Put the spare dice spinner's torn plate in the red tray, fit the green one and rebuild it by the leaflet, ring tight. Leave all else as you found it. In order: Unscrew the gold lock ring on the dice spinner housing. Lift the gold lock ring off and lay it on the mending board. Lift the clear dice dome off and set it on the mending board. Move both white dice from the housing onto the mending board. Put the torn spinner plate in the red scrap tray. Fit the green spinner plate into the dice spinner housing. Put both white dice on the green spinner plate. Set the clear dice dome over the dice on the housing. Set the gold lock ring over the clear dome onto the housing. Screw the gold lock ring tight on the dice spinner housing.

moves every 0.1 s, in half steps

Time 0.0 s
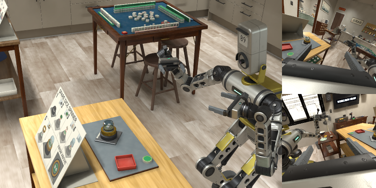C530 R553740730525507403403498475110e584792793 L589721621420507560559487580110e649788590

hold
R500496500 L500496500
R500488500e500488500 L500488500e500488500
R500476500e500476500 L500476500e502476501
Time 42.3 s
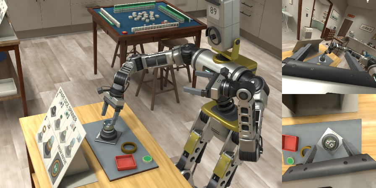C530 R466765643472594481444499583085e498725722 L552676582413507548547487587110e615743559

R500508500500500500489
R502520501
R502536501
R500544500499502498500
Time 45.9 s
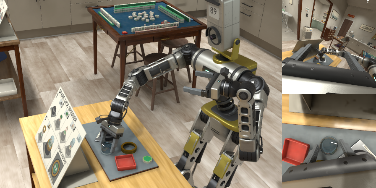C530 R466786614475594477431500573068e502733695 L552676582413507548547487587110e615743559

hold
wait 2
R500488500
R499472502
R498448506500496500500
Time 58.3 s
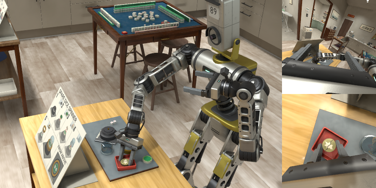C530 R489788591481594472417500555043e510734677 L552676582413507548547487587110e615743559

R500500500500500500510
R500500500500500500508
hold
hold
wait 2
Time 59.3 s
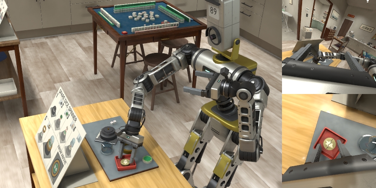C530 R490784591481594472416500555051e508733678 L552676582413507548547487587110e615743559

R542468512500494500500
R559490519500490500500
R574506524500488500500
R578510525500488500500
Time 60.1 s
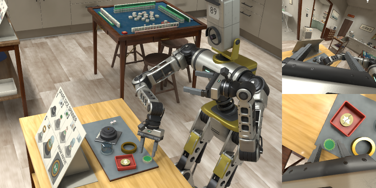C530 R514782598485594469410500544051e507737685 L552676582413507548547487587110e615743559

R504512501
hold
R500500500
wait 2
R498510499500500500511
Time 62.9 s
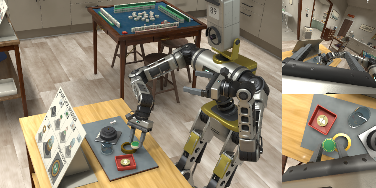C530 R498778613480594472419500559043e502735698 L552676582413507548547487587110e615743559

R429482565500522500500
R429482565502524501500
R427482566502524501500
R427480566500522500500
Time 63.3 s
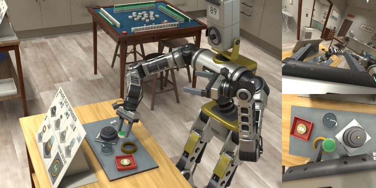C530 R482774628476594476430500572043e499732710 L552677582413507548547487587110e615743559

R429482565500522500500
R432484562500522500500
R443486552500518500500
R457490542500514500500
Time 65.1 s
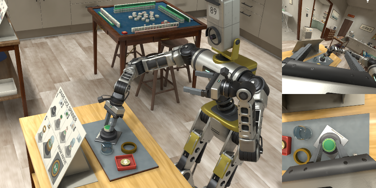C530 R466777643472594481445500583043e500731723 L552676582413507548547487587110e615743559

hold
hold
R500500500499500502511
hold
R500502500500500500500
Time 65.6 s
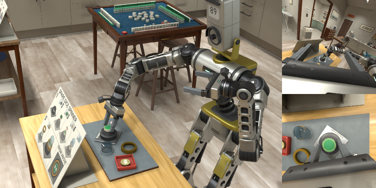C530 R466777643471594481445500583054e500731723 L552676582413507548547487587110e615743559

hold
R500500500
hold
hold
R500488500
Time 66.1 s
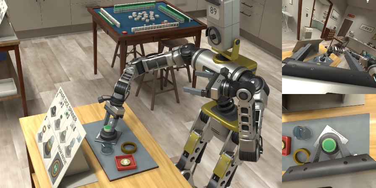C530 R466777643471594481445500583054e500731723 L552676582413507548547487587110e615743559

R501474504
R502460521501496498500
R507456541501494498500
R509482563502490499500
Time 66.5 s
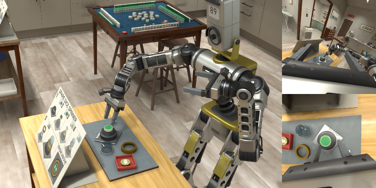C530 R467769649472594480442500582054e500727727 L552676582413507548547487587110e615743559

R511514578503488497500
R511532584503488497500
R512536582503488497500
R511542572503488497500
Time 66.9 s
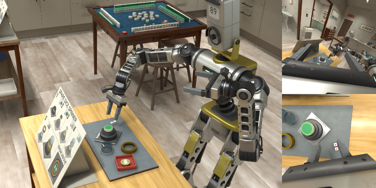C530 R470776667477595480435500576054e505725744 L552676582413507548547487587110e615743559

R507546554501492496500
R504540530501496498500
R503530511
R501516502
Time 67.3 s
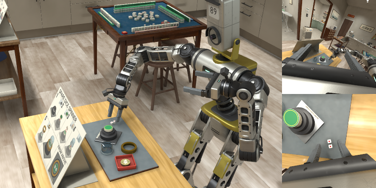C530 R471784673478595480433500574054e509724751 L552676582413507548547487587110e615743559

R500506500
hold
hold
hold
R498510501502498499473
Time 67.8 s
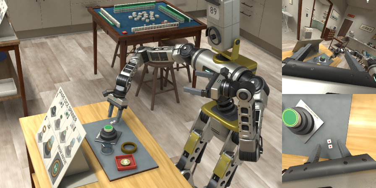C530 R470784673478596480433500574054e509724751 L552676582413507548547487587110e615743559

R498520501
R499524502
R500522500
R500514500
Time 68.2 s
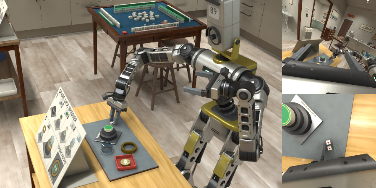C530 R470789673479596481432500573027e509726750 L552676582413507548547487587110e615743559

hold
hold
hold
R500500500500500500482
hold
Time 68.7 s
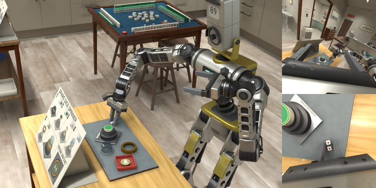C530 R470789673479596480432500573012e509726750 L552676582413507548547487587110e615743559

hold
hold
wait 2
R498490499
R499476496500498500500
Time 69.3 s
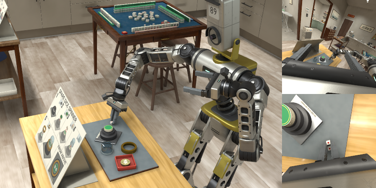C530 R470788673479596481432500573012e509726750 L552676582413507548547487587110e615743559

R499458483500490500500
R495448467500482500500
R493454452500476500500
R492464441500470500500
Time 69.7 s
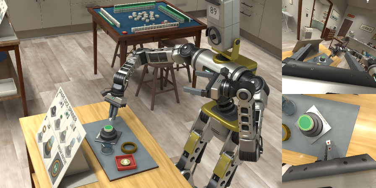C530 R469778665482596478422500562012e506725745 L552676582413507548547487587110e615743559

R493470438500466500500
R493470438500466500500
R493472438500468500500
R492472440500468500500
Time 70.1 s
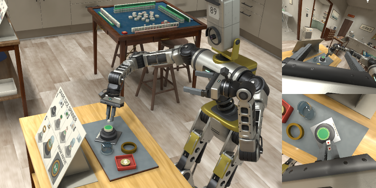C530 R467772651489596474409500540012e501726733 L552676582413507548547487587110e615743559

R494476448499472502500
R496482457498478501500
R496496472498486499500
R498510485500492500500
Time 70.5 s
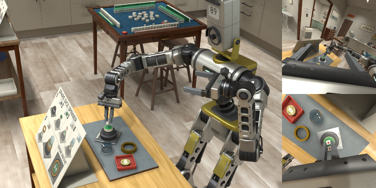C530 R466769643493596472404500527012e499726724 L552676582413507548547487587110e615743559

R500510494
hold
R498500499500500500500
hold
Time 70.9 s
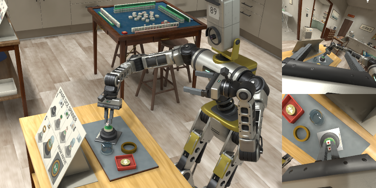C530 R466770643493596472403500526012e499726723 L552676582413507548547487587110e615743559

hold
hold
R502508501
R502518501
R500522500
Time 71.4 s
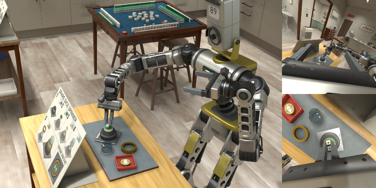C530 R466773643493596472403500526012e499727724 L552676582413507548547487587110e615743559

R500518500
R500510500
hold
hold
R500500500498500499512
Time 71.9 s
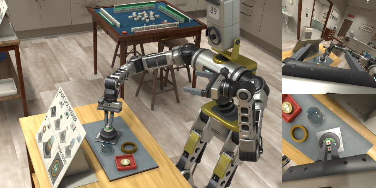C530 R466775643493596472403500526012e499728724 L552676582413507548547487587110e615743559

hold
hold
hold
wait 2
R500486500500500500540
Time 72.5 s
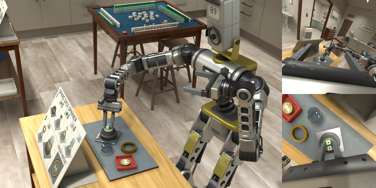C530 R466775643493596471403500526024e499728724 L552676582413507548547487587110e615743559

R500470494500502500540
R499460475499514502529
R501464454498526501500
R501482438495532503500
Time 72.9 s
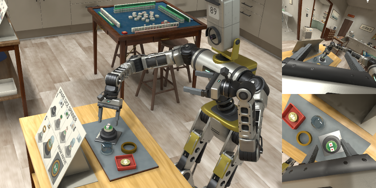C530 R466767637489595471406500535074e498726719 L552676582413507548547487587110e615743559

R499502431495536503500
R499512431495538503500
R499516431495538503500
R500518435494536505500
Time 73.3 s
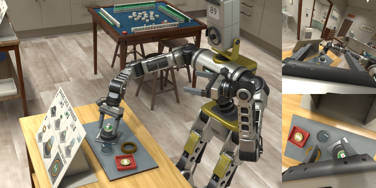C530 R466769622479594472420500560074e498728706 L552676582413507548547487587110e615743559

R500522442495532503500
R500526463498520501500
R499528483498508501500
R499518496
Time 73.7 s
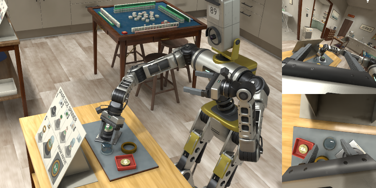C530 R466774614473593474431500572074e500730697 L552677582413507548547487587110e615743559

R502506499500500500500
hold
R500500500
hold
hold
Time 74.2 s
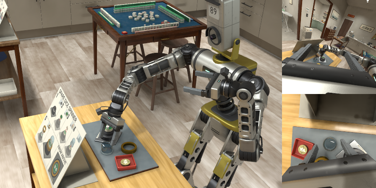C530 R466775613473593474431500572074e500730697 L552676582413507548547487587110e615743559

R500510500
R500520500
R500536500
R498546499499502502500
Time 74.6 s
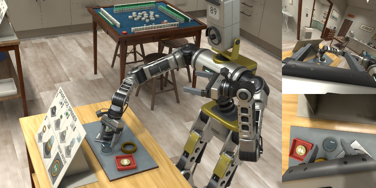C530 R466780614473593474431500572074e501732697 L552676582413507548547487587110e615743559

R500540500
R500526500
hold
R500504500
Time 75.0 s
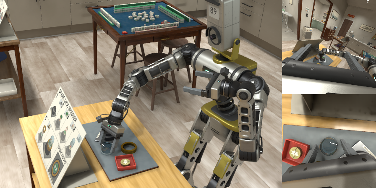C530 R466786613473593474431500573074e502735696 L552676582413507548547487587110e615743559

R500500500
hold
R500500500500500500475
hold
hold
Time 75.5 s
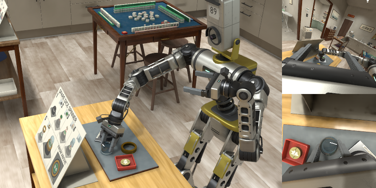C530 R466786613473593474431500573053e502735696 L552676582413507548547487587110e615743559

hold
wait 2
R500486500
R499468504
R500446515500502500500
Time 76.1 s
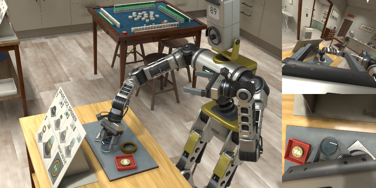C530 R466781614472593474431500573053e502733697 L552677582413507548547487587110e615743559

R500430529501504498500
R498424549501508498500
R499432568502512501500
R500440581500514500500
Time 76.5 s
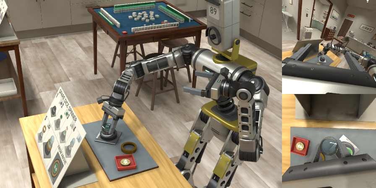C530 R466766626470593476437500577053e498728706 L552676582413507548547487587110e615743559

R498450585501514498500
R498472579501514498500
R500496566500512500500
R500518542502508501500
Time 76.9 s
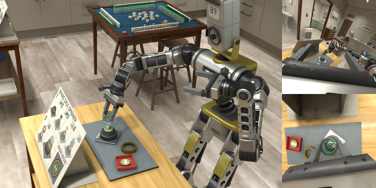C530 R465761642468592479444500583053e498726721 L552676582413507548547487587110e615743559

R499526516
R499520502
hold
hold
hold
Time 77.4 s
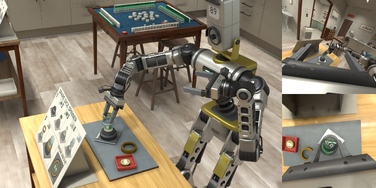C530 R465765643468593480445499583053e499727723 L552676582413507548547487587110e615743559

hold
R501508498499500498500
R501518498
R501530498
R500538500
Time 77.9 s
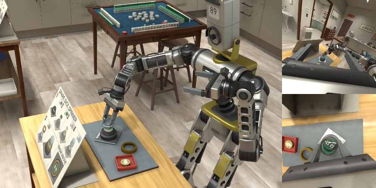C530 R465768642470593479445500583053e499728723 L552676582413507548547487587110e615743559

R500534500
R502524501
R500516500
R500512500e499498502
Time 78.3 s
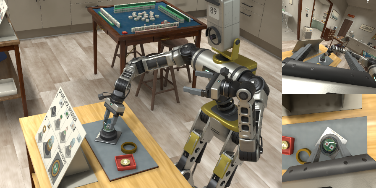C530 R465774642469593479445500583053e500730723 L552676582413507548547487587110e615743559

R500508500
hold
R500500500500498500500
hold
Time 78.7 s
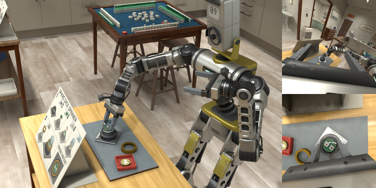C530 R465775642469593479444500583053e500730723 L552676582413507548547487587110e615743559

hold
R500500500500500500515
hold
hold
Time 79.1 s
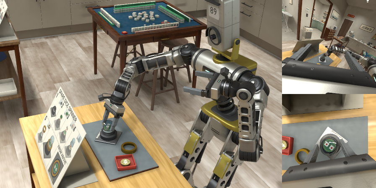C530 R465775642469593479444500583068e500730724 L552676582413507548547487587110e615743559

hold
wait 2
R500486500500500500524
R500470500
R502444499500498500500
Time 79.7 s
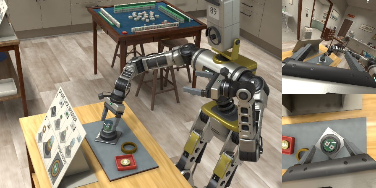C530 R465772642469593479444500583092e499729723 L552676582413507548547487587110e615743559

R507428496502494499500
R517436484507484496500
R531458473510472493500
R534486468512468493500
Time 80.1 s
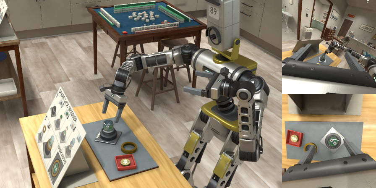C530 R469759639475595480434499576092e497724719 L552676582413507548547487587110e615743559

R536506469512466493500
R536520469512466493500
R534526468512466493500
R536528469512466493500
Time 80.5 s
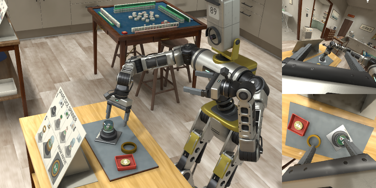C530 R477762632485597484417496556092e497724711 L552676582413507548547487587110e615743559

R536528469512468493500
R536530469513468491500
R535530471513466491500
R535530471512466493500
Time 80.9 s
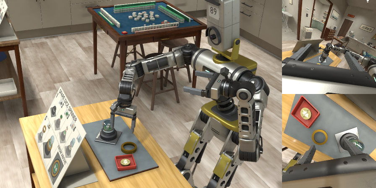C530 R485769626494599491406497533092e498725701 L552676582413507548547487587110e615743559

R535534471512468493500
R532546474512470495500
R528556477510474495500
R517550486506484495500
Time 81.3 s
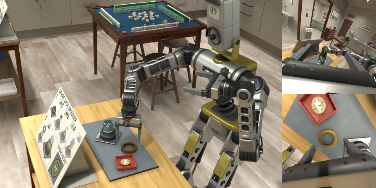C530 R492779620500600499401500510092e501728691 L552676582413507548547487587110e615743559

R506536495
R500518500
hold
hold
hold
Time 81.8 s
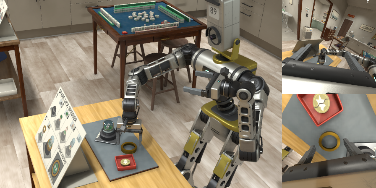C530 R493783619501600500400501508092e502729690 L552676582413507548547487587110e615743559

hold
R498512499
R498526501499500502500
R499532502
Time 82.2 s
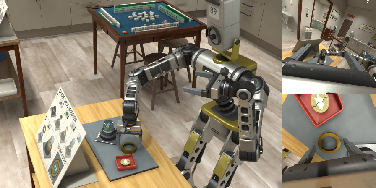C530 R492787619500600500400500508092e502731691 L552677582413507548547487587110e615743559

R500528500
R500518500
hold
hold
hold
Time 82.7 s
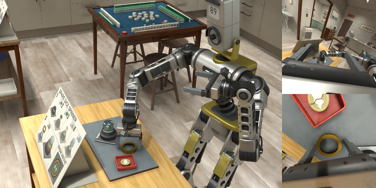C530 R492790619500600499400500508092e503732691 L552676582413507548547487587110e615743559

R500500500500500500475
hold
hold
hold
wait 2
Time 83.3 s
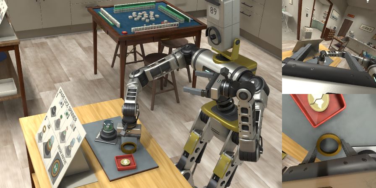C530 R492790619500600499400500508074e503732691 L552676582413507548547487587110e615743559

R500488500
R498474499
R495454503
R491438508502496501500
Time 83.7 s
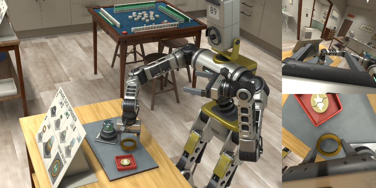C530 R492783620500600499400500508074e502730691 L552677582413507548547487587110e615743559

R482430518502494501500
R474430526500490500500
R460434536500486500500
R452438544500482500500
